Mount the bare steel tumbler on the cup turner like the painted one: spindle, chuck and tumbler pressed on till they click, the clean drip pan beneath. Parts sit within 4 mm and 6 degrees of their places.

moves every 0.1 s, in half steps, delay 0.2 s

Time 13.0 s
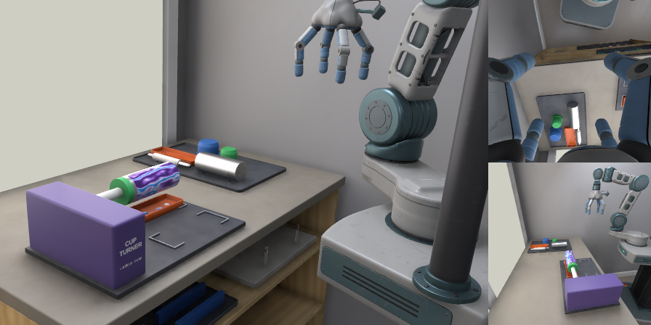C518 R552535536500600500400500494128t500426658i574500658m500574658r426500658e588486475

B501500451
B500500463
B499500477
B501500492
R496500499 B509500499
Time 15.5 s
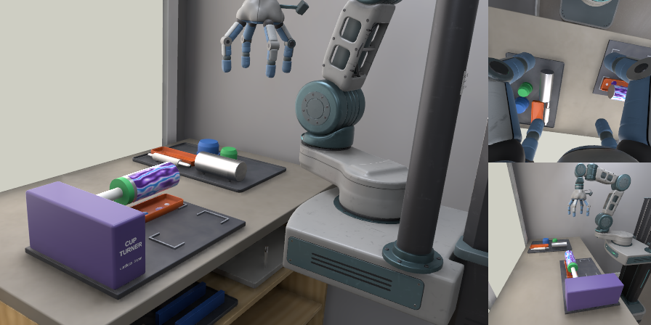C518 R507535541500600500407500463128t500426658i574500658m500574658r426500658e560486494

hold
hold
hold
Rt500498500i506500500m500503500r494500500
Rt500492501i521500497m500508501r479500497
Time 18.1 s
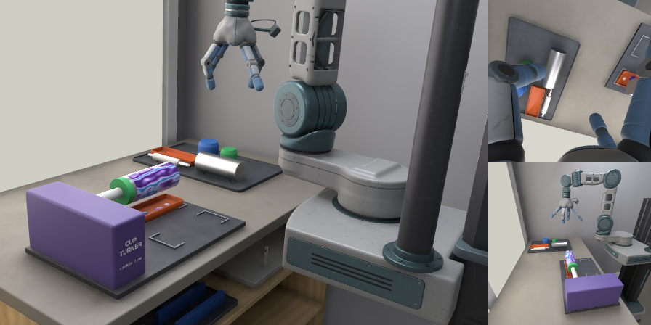C518 R492549562498600503415500448091t500446658i624500638m500556658r376500638e533483500

R457546567505486503500t500513500m500487500
R457548567505486503500t500513500m500487500
R458548565505486503500t500513500m500487500
R456548565505486503500t500506500m500487500
R457548567505486503500t500506500m500492500
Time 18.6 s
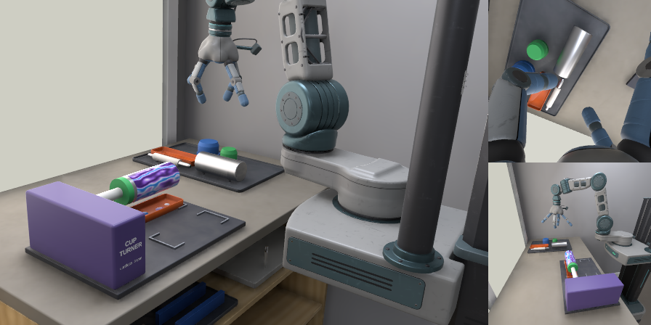C518 R481562580497600506422501437053t500466658i624500638m500539658r376500638e524486517

R458548565506486502500m500494499
R458548565506486502500t500506498m500494497
R458550565505486503500t500512495i495500504m500484493r505500504
R458552565505486503500t500500499i501500500m500498500r499500500
R458552564505486503500t500497501
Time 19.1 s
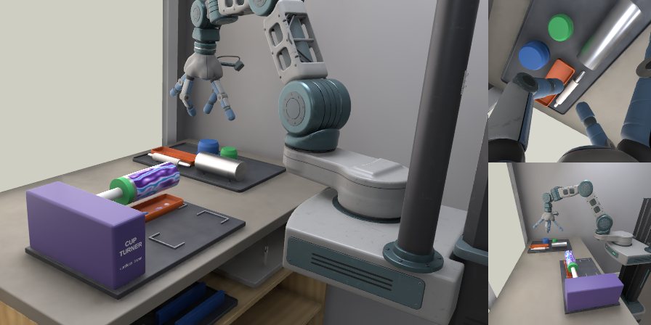C518 R470575597495599509431503428030t500476658i624500638m500526657r376500638e514496533

R459552560505486503500
R465552555505486503500
R472548544504488501500
R479538532504492501500
R488522515
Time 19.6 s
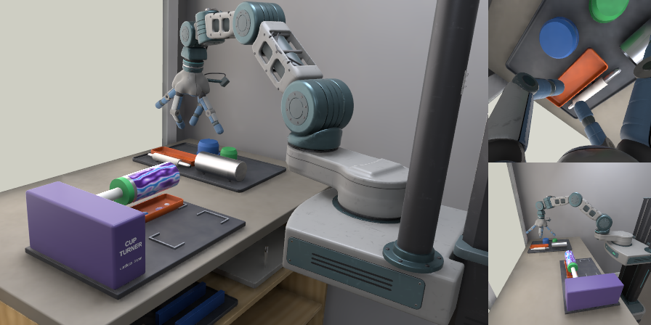C518 R460589614491599511441504420027t500477657i624500638m500523657r376500638e507513548

R497506505501498502500
hold
hold
R499534504t500504500m500496500
R497566505
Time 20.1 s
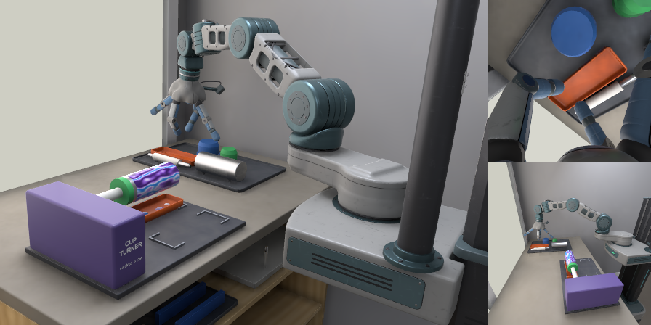C518 R457594618490599512444505417028t500476657i624500638m500523657r376500638e505520552

R496576507t500504500
R497564505t500504500m500496500
R499544504t500504500m500496500
R499528502t500504500m500496500
Rt500504500m500496500
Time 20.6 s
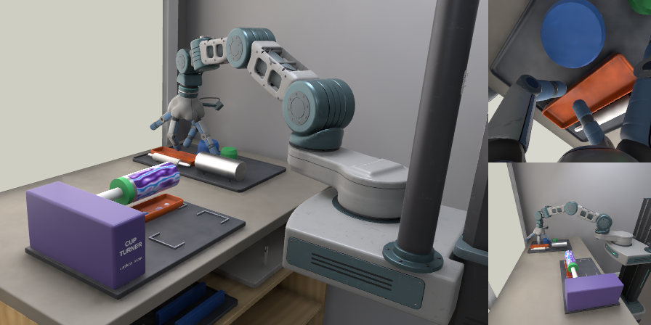C518 R456608619490599512444504417019t500481657i624500638m500520657r376500638e503527554

Rt500504500m500496500
R500502500t500504500m500496500
Rt500504500m500496500
Rt500504500m500496500
Rt500504500m500496500
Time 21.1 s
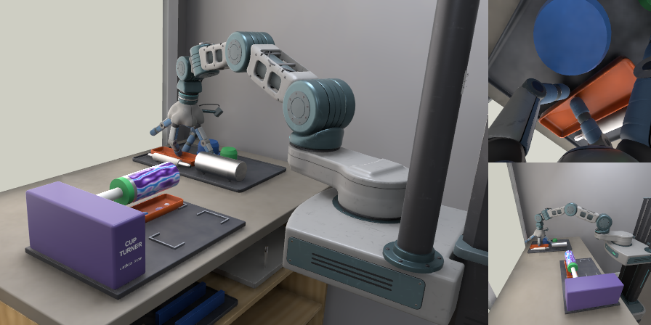C518 R456612619490599512444504417007t500487657i624500638m500513657r376500638e503528555

Rt500501500m500496501
Rm500501500
R500496500t500514492i498500502m500481488r502500502
R502472494500502500500t500527481i495500505m500465470r505500505
R505440483500504500500t500534472i493500506m500455454r507500506
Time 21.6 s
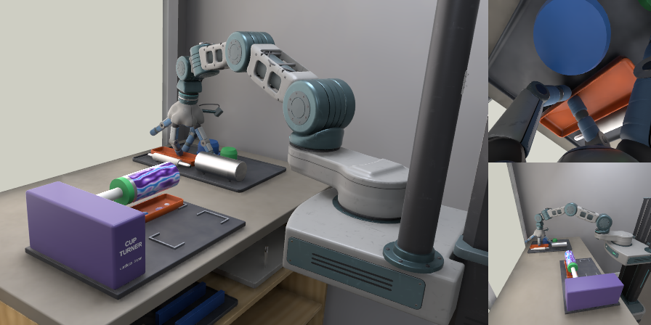C518 R456612619490599512444504417001t500490658i624500638m500509658r376500638e503528555

R510416463500514500500t500532473i493500506m500456455r507500506
R514412448500526500500t500531474i493500506r507500506
R514418429501530498500t500531475i493500505r507500505
R518428418501532498500i493500505r507500505
R518440410498532499500
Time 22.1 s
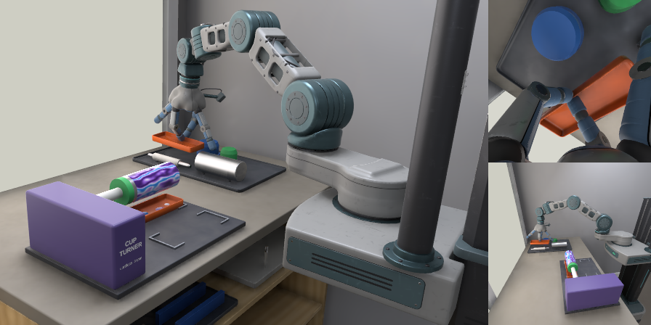C518 R458597612491599513436504423000t500493656i617500645m500508656r383500645e505514547

R519448406498532499500i493500504m500456455r507500504
R520456402498532499500
R519464397499532498500i494500504r506500504
R519470395499530498500t500530475i494500504r507500504e515462411
R520474394498530499500
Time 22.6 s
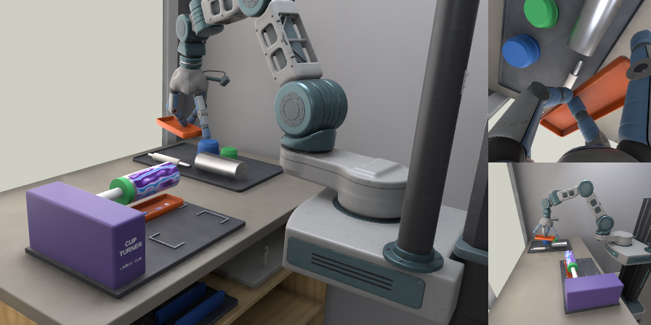C518 R463581589495599516417504445000t500493656i607500651m500508656r393500651e510494526

R520480392498532499500i499500501r502500501
R520484394499532498500i501500499r501500500
R520490394499532498500i502500499r501500500
R518492391498532499500i503500498r502500501
R520496392498532499500i500500499r503500501
